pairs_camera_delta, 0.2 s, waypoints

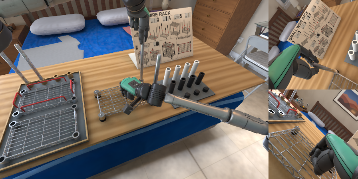R -47 22 594, -24 40 88, -60 -78 19, 0, tips 21 44 80, 17 50 125, 6 44 74, -10 40 66, -22 38 60. L 32 -205 511, 0 69 73, -25 70 -67, 7, tips 15 -34 125, 25 -57 127, 6 -54 125, -10 -40 61, -21 -40 55. Base. Head 6 39. Camera 682, -1 -68 -73

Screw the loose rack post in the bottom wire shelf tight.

R: position x=+3 y=+11 z=+12 rotation rx=-1.1 ry=+1.0 rz=-0.5 thumb thumb_x=+0 thumb_y=+0 thumb_z=+0 index index_x=+0 index_y=+0 index_z=-1 middle middle_x=+0 middle_y=+0 middle_z=+0 ring ring_x=+0 ring_y=+0 ring_z=+0 little little_x=+0 little_y=+0 little_z=+0 | L: position x=-2 y=-1 z=+5 rotation rx=-0.2 ry=+16.7 rz=+17.2 grip=-7 thumb thumb_x=+1 thumb_y=-14 thumb_z=-5 index index_x=-3 index_y=+11 index_z=-4 middle middle_x=+0 middle_y=+4 middle_z=-2 ring ring_x=+0 ring_y=+0 ring_z=-3 little little_x=+0 little_y=+0 little_z=-2 | base forward=+0 left=+0 turn_left=+0.0
